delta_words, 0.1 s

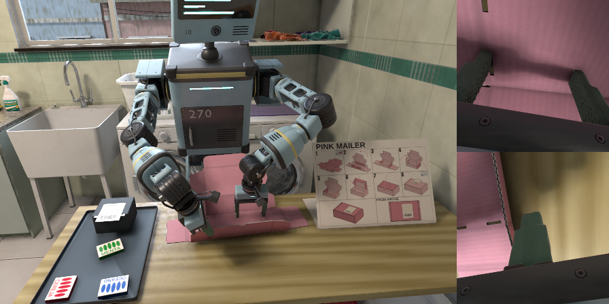R -69 578 712, 39 89 23, 20 16 -97, 0. L 69 643 890, -1 99 17, -100 0 -5, 86. Base. Camera 1440, -1 40 91, 100 2 0

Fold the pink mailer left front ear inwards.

R left 6 down 23 near 2 tipnear 1 cw 1 tipleft 1 open 1 L right 2 down 12 away 1 tipaway 1 ccw 1 open 1 B500500500
